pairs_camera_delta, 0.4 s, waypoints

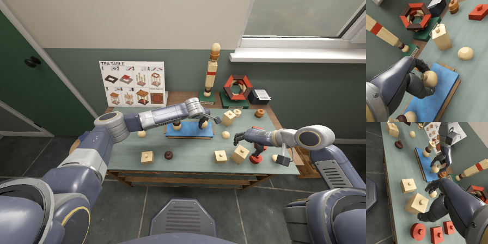R 280 119 550, 0 62 78, -72 -54 43, 67, tips 14 6 124, 24 88 125, 7 88 125, -10 40 66, -21 40 59. L 114 7 700, 1 63 78, -53 66 -53, 44, tips 15 -16 124, 24 -76 125, 6 -75 125, -10 -42 56, -22 -42 51. Base. Camera 635, 0 -62 -78

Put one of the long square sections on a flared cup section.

R: position x=+0 y=+22 z=+27 rotation rx=-0.1 ry=-0.3 rz=-0.4 grip=-10 thumb thumb_x=+1 thumb_y=+5 thumb_z=+0 index index_x=+0 index_y=-5 index_z=+0 middle middle_x=+0 middle_y=-5 middle_z=+0 ring ring_x=+0 ring_y=+0 ring_z=+0 little little_x=-1 little_y=+0 little_z=-1 | L: position x=-2 y=+11 z=+17 rotation rx=+0.9 ry=+0.4 rz=-0.3 grip=-15 thumb thumb_x=+2 thumb_y=-27 thumb_z=-6 index index_x=-2 index_y=+15 index_z=-3 middle middle_x=+0 middle_y=+13 middle_z=-4 ring ring_x=+0 ring_y=+0 ring_z=+0 little little_x=+0 little_y=+0 little_z=+0
